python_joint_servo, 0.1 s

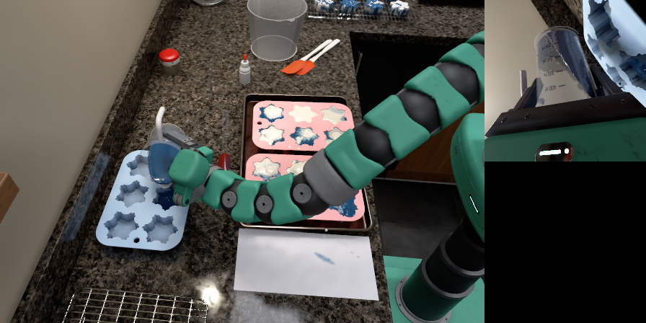R joints 11 22 -29 15 -81 21 68, 830 73 1029, 83 -55 -10, 12 36 -92, 92. Torso joints 373. Camera 610 618 1656, 6 -65 -76, -100 -10 0
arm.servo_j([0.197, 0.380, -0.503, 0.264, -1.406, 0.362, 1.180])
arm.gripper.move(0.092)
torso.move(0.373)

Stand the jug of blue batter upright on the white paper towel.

arm.servo_j([0.175, 0.372, -0.486, 0.267, -1.357, 0.349, 1.177])
arm.gripper.move(0.082)
